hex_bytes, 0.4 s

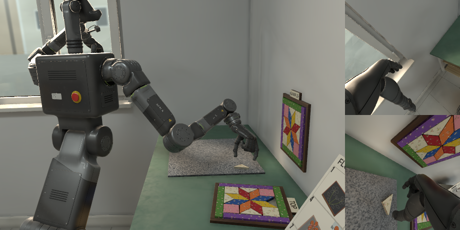R 292 459 1118, -17 95 -26, 84 0 -55, 45, tips 15 6 124, 15 88 125, 6 44 74, -10 40 66, -21 39 59. L -428 49 1610, 0 100 0, -39 0 -92, 96, tips 15 12 123, 21 -106 124, 4 -106 125, -13 -107 122, -28 -104 102. Base. Camera 527, -1 23 97, 100 4 0

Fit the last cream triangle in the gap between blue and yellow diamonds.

85E7C98D980B7FF83E87C8008008008008008008008008008008008008008008008008067FE800800800000800800800800800800800800800800800800800800800800800800
